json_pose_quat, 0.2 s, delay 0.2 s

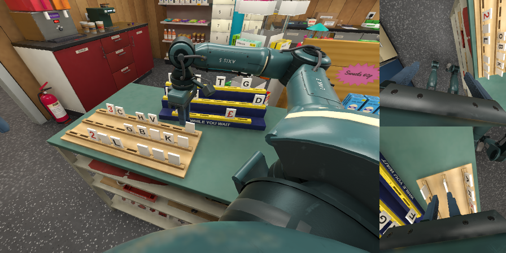R 392 -313 156, 0 -1 -100, -41 91 -1, 22. L 448 107 306, 0 0 -100, 0 -100 0, 110. Base. Head -43 41. Camera 91 -57 470, 55 -51 -66, -68 -73 0
{"right": {"position": [0.392, -0.313, 0.156], "rotation": [0.001, 0.210, -0.978, 0.005], "gripper": 0.022}, "left": {"position": [0.448, 0.107, 0.306], "rotation": [0.000, 1.000, 0.000, 0.001], "gripper": 0.110}, "base": [0.000, 0.000, 0.000], "head": [-0.750, 0.722]}

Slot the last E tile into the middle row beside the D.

{"right": {"position": [0.391, -0.306, 0.106], "rotation": [0.003, 0.240, -0.971, 0.005]}, "left": {"position": [0.448, 0.106, 0.307]}}
